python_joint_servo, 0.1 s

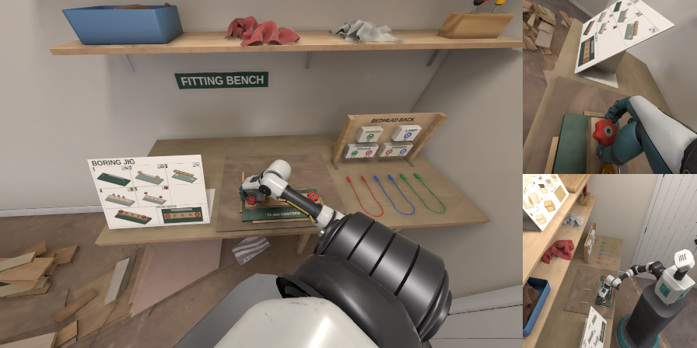R joints -8 39 117 43 -66 -6, 408 -328 75, 0 0 -100, 92 39 0, 48, tips 15 14 124, 24 77 125, 6 78 125, -10 40 66, -22 40 59. Torso joints 446. Base. Head -42 46. Camera 50 -59 699, 51 -46 -72, -68 -74 0
arm.servo_j([-0.136, 0.678, 2.041, 0.752, -1.156, -0.109])
arm.gripper.move(0.048)
arm.move_thumb(0.015, 0.014, 0.124)
arm.move_index(0.024, 0.077, 0.125)
arm.move_middle(0.006, 0.078, 0.125)
arm.move_ring(-0.010, 0.040, 0.066)
arm.move_little(-0.022, 0.040, 0.059)
torso.move(0.446)
base.move(0.000, 0.000, 0.000)
head.move(-0.741, 0.807)

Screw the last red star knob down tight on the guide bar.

arm.gripper.move(0.043)
arm.move_thumb(0.015, 0.013, 0.124)
arm.move_index(0.024, 0.072, 0.125)
arm.move_middle(0.006, 0.073, 0.125)
